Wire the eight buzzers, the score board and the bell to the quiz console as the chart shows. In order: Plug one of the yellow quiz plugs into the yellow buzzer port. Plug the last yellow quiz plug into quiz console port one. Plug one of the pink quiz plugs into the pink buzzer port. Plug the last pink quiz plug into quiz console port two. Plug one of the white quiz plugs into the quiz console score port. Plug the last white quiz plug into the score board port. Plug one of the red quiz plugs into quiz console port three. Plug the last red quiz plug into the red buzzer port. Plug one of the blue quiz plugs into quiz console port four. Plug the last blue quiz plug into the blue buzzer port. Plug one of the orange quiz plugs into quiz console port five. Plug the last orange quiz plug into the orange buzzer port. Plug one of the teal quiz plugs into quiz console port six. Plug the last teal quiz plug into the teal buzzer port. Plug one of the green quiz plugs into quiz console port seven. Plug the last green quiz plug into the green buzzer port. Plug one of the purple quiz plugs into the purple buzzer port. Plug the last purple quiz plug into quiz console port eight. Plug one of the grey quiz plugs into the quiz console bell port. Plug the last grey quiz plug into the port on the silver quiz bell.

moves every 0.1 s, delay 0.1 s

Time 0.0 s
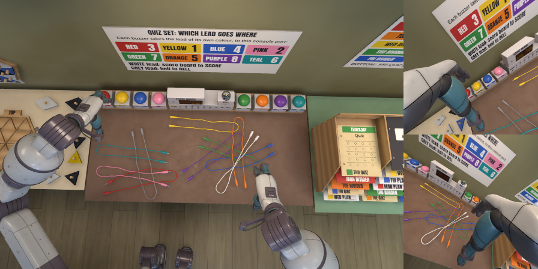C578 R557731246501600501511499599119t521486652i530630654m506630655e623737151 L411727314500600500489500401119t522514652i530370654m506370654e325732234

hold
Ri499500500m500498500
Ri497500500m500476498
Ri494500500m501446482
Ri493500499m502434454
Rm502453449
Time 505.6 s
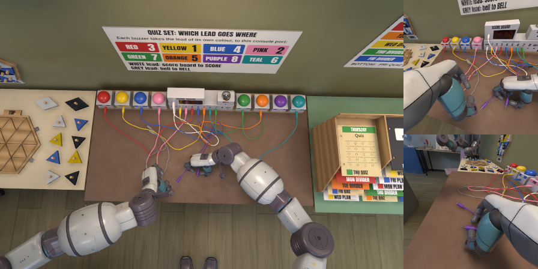C578 R499806266485590459406500534009t524537632i526580635m509554593e602730200 L467766256536593499550479416010t524464633i526420635m509445593e357694184

hold
Rt501496503
hold
Rt500499502i500499501
R501504498t499503501i500496501
R501503498i500495500
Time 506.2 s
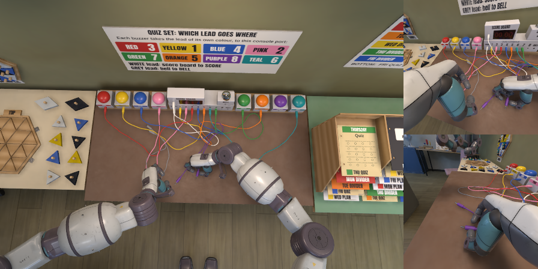C578 R499806266485590459406500534009t525537633i526579635m509554593e602730199 L467766256536593499550479416010t524464633i526420635m509445593e357694184

Rt500504500i501495500
Ri501495500
Ri501495500
Rt499502501i500495500
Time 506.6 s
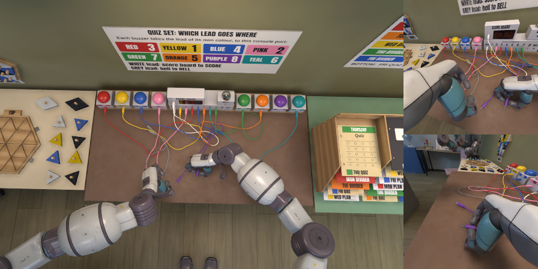C578 R499806266485590459406500534002t525541633i527572635m509554593e602730199 L467766256536593499550479416010t524464633i526420635m509445593e357694184

Rt499503501i500495500
Rt499500500i500499499
Rt500503498i501497497m500500497
Rt500507497i501494496m500499496
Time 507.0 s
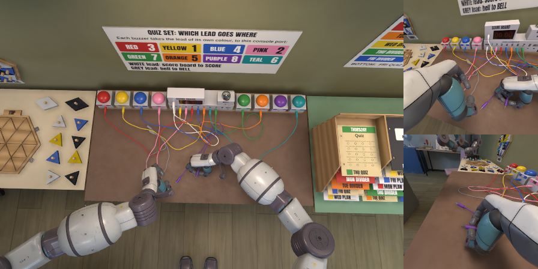C578 R499806266485590459406500534000t525541632i527570635m509554593e602730199 L467766256536593499550479416010t524464633i526420635m509445593e357694184

Rt501509497i502491496m500499496
Rm500500496
Rm500500496
Rt501512495i502489494m500500496
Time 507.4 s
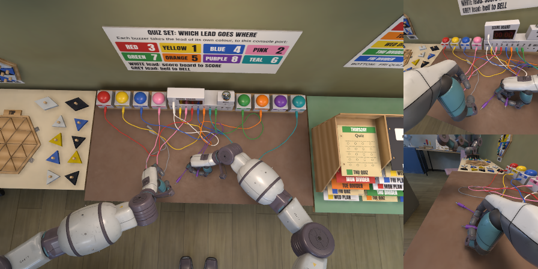C578 R499806266485590459406500534000t525542632i528568635m509554588e602730199 L467766256536593499550479416010t524464633i526420635m509445593e357694184

Rt501514495i502487493m500500496
Rt501515494m500500496
Ri500487493m500500496
hold
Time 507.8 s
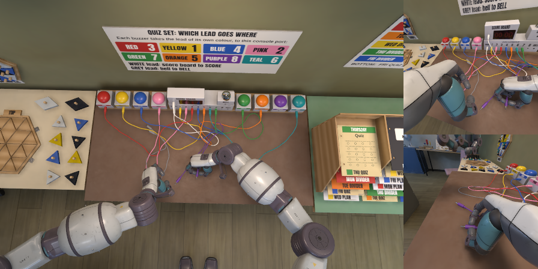C578 R499806266485590459406500534000t524543633i532568635m509554582e602730199 L467766256536593499550479416010t524464633i526420635m509445593e357694184

Rt502515493m500501498
hold
Ri499487492m500502498
hold
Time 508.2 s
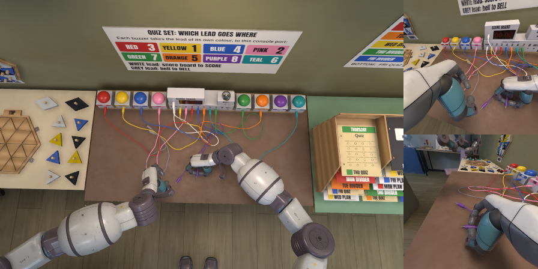C578 R499806266485590459406500534000t524543633i531568635m509555580e602730199 L467766256536593499550479416010t524464633i526420635m509445593e357694184

hold
hold
hold
R500500500t502514494i502488494
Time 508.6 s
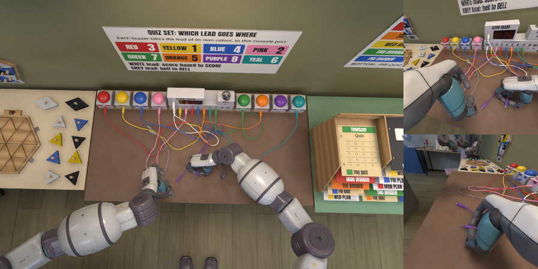C578 R499806266485590459406500534000t524543632i528568635m509556578e602730199 L467766256536593499550479416010t524464633i526420635m509445593e357694184

R500496500t502513494i502489494
R500492501t502512495i502490495
R500488501t502508497i501493497
R500483501t502504498i501496498
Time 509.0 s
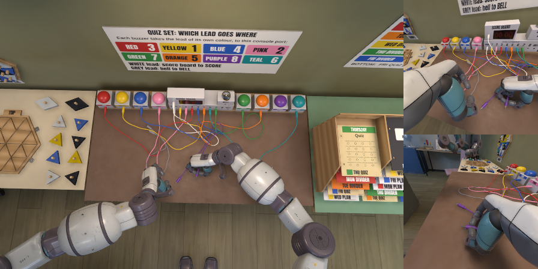C578 R499804266485590459406500534000t524543633i527568635m509556578e603729199 L467766256536593499550479416010t524464633i526420635m509445593e357694184

R501478503
R503473509i501496498e503484506
R505472513
R505476513
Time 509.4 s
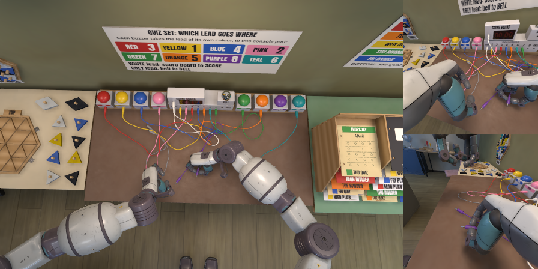C578 R500795268485590459406500534000t525542633i528568636m509556578e605724201 L467766256536593499550479416010t524464633i526420635m509445593e357694184

R504483511t500504499
R502491505
hold
R500500500
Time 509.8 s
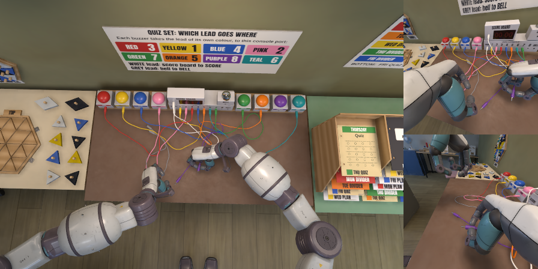C578 R501789271485590459406500534000t524542633i528568636m509556578e604722202 L467766256536593499550479416010t524464633i526420635m509445593e357694184

hold
hold
Rt502507497i501494496m500500501
Rt502509496i502491495
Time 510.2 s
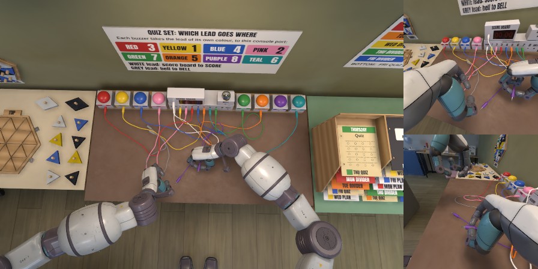C578 R501789271485590459406500534000t524543633i528568635m509556579e604722202 L467766256536593499550479416010t524464633i526420635m509445593e357694184

Rt502510496
hold
Rm500500499
hold
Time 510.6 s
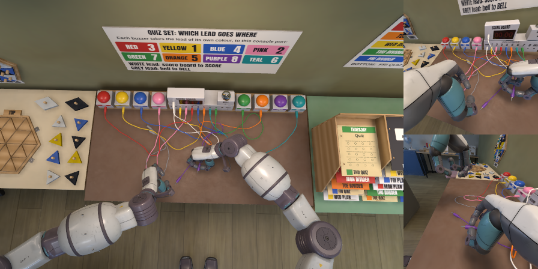C578 R501789271485590459406500534000t525543633i529568635m509556579e604722202 L467766256536593499550479416010t524464633i526420635m509445593e357694184

hold
R496500489500503500500
R492500478500506500500
R489500465500510500500t502511495i501490494e528496485
R487500459500512500500t502513494i501488493e530493483
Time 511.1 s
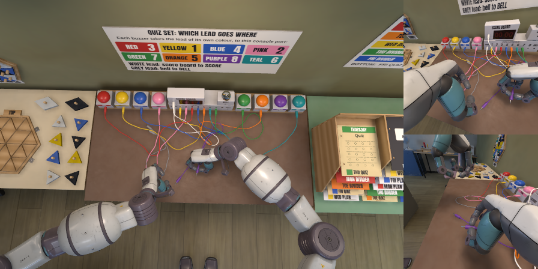C578 R499789266483590460408500539000t525543633i529568635m509556578e611722199 L467766256536593499550479416010t524464633i526420635m509445593e357694184

R487500456500513500500t502515493i501486492e530491483
R488500458500514499500t502517492i502484491
R495499468499515499500t503518490i502482489
R503498478499516499500t504521488i499481487 L501500502
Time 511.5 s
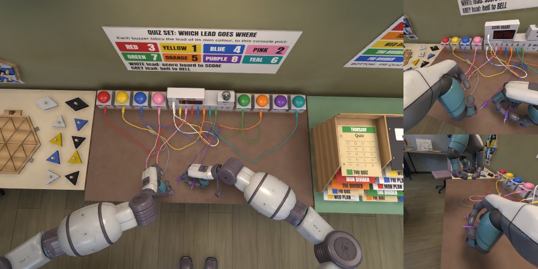C578 R494789249477590464417501556000t524543634i531567636m509556578e622717193 L467766256536593499550479416010t524464633i526420635m509445593e357694184

R512498490498517498500 L507502507499500499500
R518496499497518497500i504482488 L514505515498499497500
R523496509496518497500 L522509525497498495500
R527497514495518496500e515487491 L529512533496497494500e527508524
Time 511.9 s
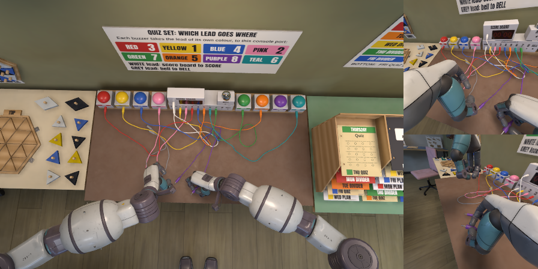C578 R500787246471590467435506576000t524544633i527568636m509556578e629712188 L472768261540592497551475417010t524464633i526420635m509445593e361696189

R530497518495519496500e513487492 L533513537496497493500e531509527
R532495521495519496500t504518490i504483489e513488492 L534512538497496493500e533510526
R533496521495519497500t504520489i504482488e512492491 L534514537497496493500e534514524
R533494523495519497500e511492492 L535512538497496493500e536514523
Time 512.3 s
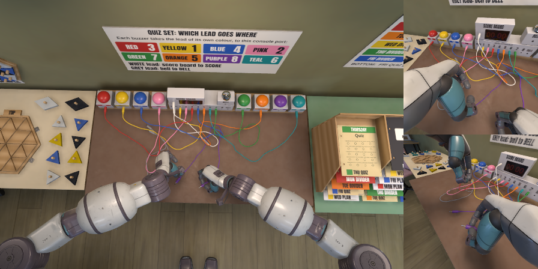C578 R512786255466589469458515589000t524544633i527568636m509556578e634708185 L486773276549587493552465422010t524464633i526420635m509445593e374701200

R534495522495519497500t504519490i504483489e509492492 L534512539496496493500e537514522
R534496522494519498500t504515492i503486491e508493494 L534514538496496492500e538514520
R534496522494519498500i503486492e508493494 L534514538497495492500e538514519
R533496522494518498500t503511495i502490494m500500499e506494495 L534513538498495493500e540514517
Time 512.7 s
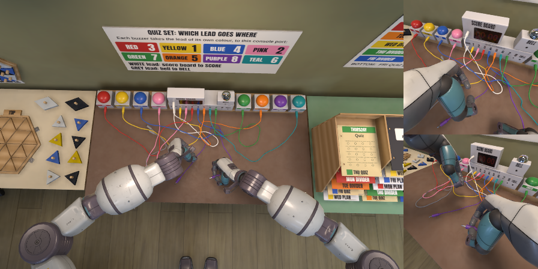C578 R526784264460587471483524596000t524543633i527568636m509556578e638705182 L500778292558581491551455427010t524464633i526420635m509445593e390706208

R534497522494518499500e506495495 L533512536498495493500e541514516
R535496522494519499500t502510495i502491494e506494495 L531511534497496493500e540513513
R535498521494519500500i502491495e505496496 L524511526498497495500e532511510
R533497521495519500500t502511495i502490494m500500501e504496496 L517507519499497497500
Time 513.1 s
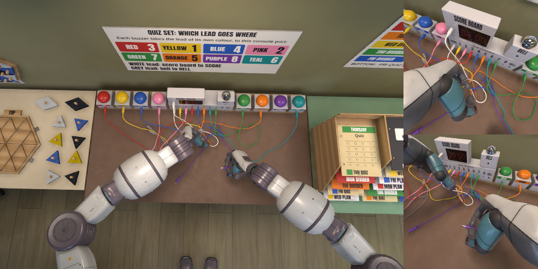C578 R539782273453585475508533594000t524543633i528568636m509556578e640703180 L512782305565575490550447432010t524464633i526420635m509445593e406711214

R534497521495519500500t502510495i502491494e503496497 L508503510
R534498520494519500500i502490494e503496498 L502500503501499499500
R535499520494519501500i502491495e503497498
R535500520494519502500e502498498
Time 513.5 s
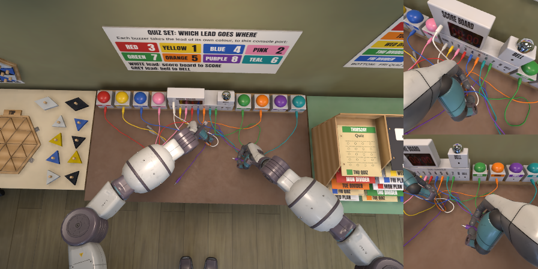C578 R551782281447582480529540587000t525543633i528568636m509556578e642702179 L514783308566574491551446433010t524464633i526420635m509445593e409712215

R535497521495519502500i501490494 L500499501
R536499520495519502500
R535501519495519503500t502513494i502488493
R535500520496519503500t503515493i503487492
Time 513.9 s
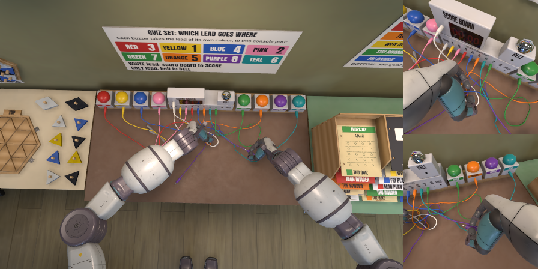C578 R567781291439578490551549571000t524543633i527568636m509556578e642702178 L514783308566574491551446433010t524464633i526420635m509445593e409712215

R535500520496519503500t503517491i503485490e499498502
R535501520496519504500t503518490i504483489e499498502
R536501520496519504500t503520489i503481487e498499502
R536501519496519504500e498501502
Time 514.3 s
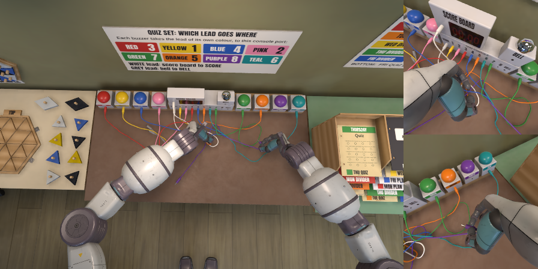C578 R579781299433575501563556554000t525544633i528568636m509556578e642702179 L514783308566574491551447432010t524464633i526420635m509445593e409712215

R536500519497519504500e497501503
R535502519498519505500e497502503
R534502519498518505500
R531504518498517505500
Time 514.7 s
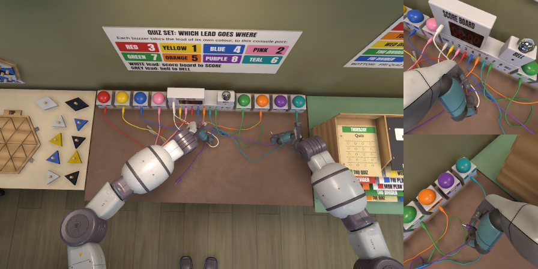C578 R593781307430570516570563534000t525544633i527568636m509556578e640702180 L514783308566574491551447432010t524464633i526420635m509445593e409712215

R525508518498516504500
R518512517499514503500
R510516515500511502500
R503518512500508502500
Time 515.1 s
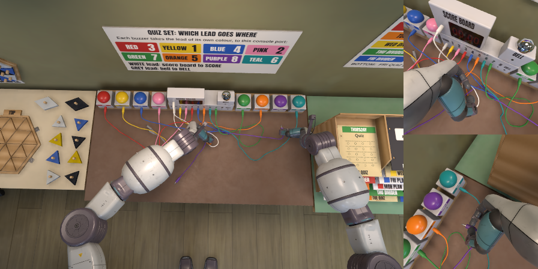C578 R603785315431566528572568517000t525544633i527568636m509556578e636706184 L514783308566574491551447432010t524464633i526420635m509445593e409712215

R501512507500505501500
R500504503
Rt503518490i504482488
Rt502514492i503486491m500500499
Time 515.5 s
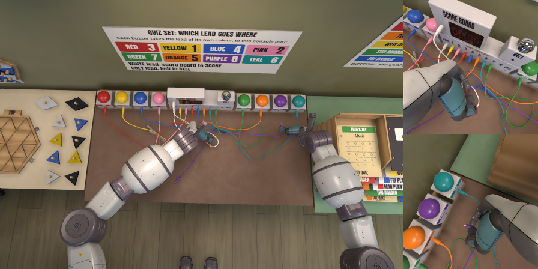C578 R603789318431565532571569513000t525544633i527568636m509556578e634708185 L514783308566574491551447432010t524464633i526420635m509445593e409712215

Rt501510495i502490494m500501498
Rt501509496i502491495m500500499
hold
Rm500500501
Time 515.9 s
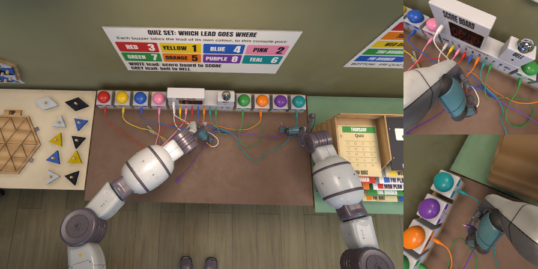C578 R603789318431565532571569513000t525544633i528568636m509556577e634708185 L514783308566574491551446432010t524464633i526420635m509445593e409712215

hold
hold
hold
hold
